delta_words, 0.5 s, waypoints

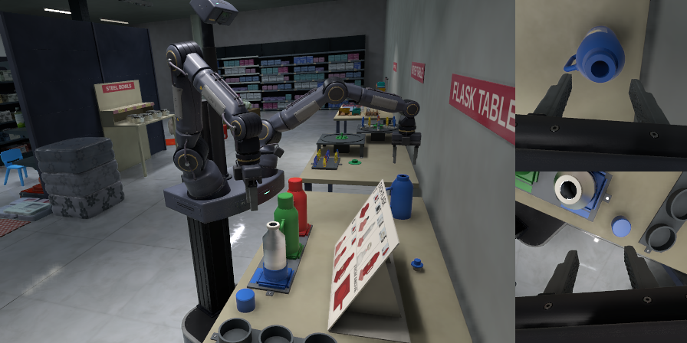R -40 383 912, 0 100 0, 20 0 -98, 53. L 601 436 1398, 0 100 0, 92 1 -40, 67. Base. Camera 690, -2 30 95, 100 6 0

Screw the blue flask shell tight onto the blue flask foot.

R right 0 L left 4 down 70 near 5 ccw 5 B500500500
